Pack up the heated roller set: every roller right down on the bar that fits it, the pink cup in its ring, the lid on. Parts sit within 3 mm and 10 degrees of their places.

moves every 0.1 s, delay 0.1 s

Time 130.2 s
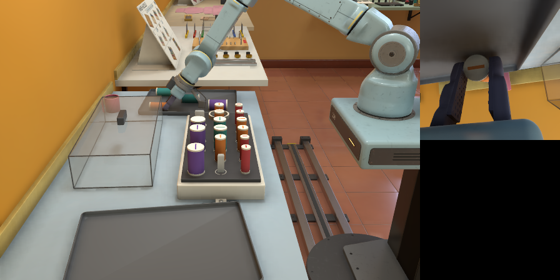C526 R463627574440580502496500400025e544523569

R500499500500500500490
R501491499
R501480497500501499500
R504467488500503497500
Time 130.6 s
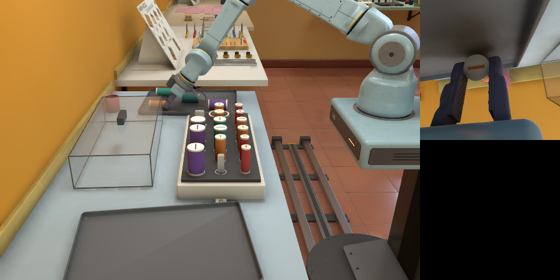C526 R463624574440580502496500400024e544521569

R507458478499505494500
R510454466498510489500
R512458459497515485500
R513464452496518482500e504474435
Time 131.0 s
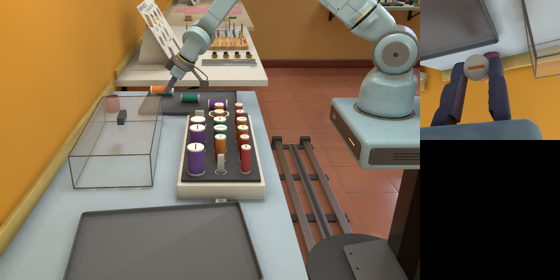C526 R467607563451587507484499401024e548507554

R515469451494519480500e504484446
R515473449492520479500e502492457
R516475446490521479500
R517478445488521480500
